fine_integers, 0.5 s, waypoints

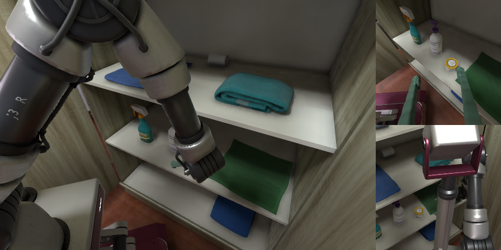R 458 200 193, 3 69 -72, 99 8 12, 96. Camera 356 -238 693, 19 77 -61, 96 -26 -4
45785,20040,19343,-16774,-19150,-8025,9600

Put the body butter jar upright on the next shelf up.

51540,27434,7521,-21108,-13509,-9905,9600
